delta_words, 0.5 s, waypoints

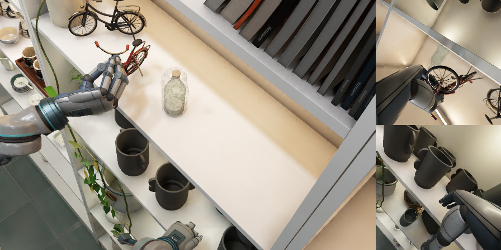R 34 1059 364, 0 100 0, 58 0 81, 93, tips 15 -10 122, 21 103 119, 4 105 123, -13 105 119, -28 101 98. L -104 618 570, 31 -28 91, -95 -3 31, 0, tips 14 -41 120, 21 -57 122, 4 -55 122, -13 -56 120, -27 -56 107. Camera 1098, 5 82 57, 100 -7 0

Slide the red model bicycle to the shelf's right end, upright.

R near 1 tipaway 0 L left 28 up 3 near 109 tipaway 3 cw 4 close 1t504477490i499513496m500508497r501506498l500500500
